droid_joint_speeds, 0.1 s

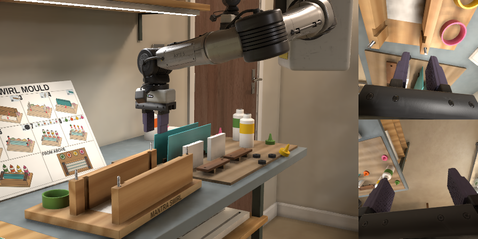R joints 32 131 -38 130 118 -70 40, 250 -500 396, 0 0 -100, -49 -87 0, 94. L joints 71 66 -86 108 78 -79 109, 466 368 161, 1 -1 -100, 91 -41 1, 31. Torso joints 619. Base. Camera 305 1608 388, 8 -98 -16, -100 -8 0

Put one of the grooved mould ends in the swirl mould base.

[0.00, 0.00, 0.01, 0.00, 0.00, 0.00, 0.00, 0.00, -0.04, -0.27, 0.01, 0.63, -0.19, -0.28, 0.76, 0.67, 0.000, 0.000, 0.000, 0.00]
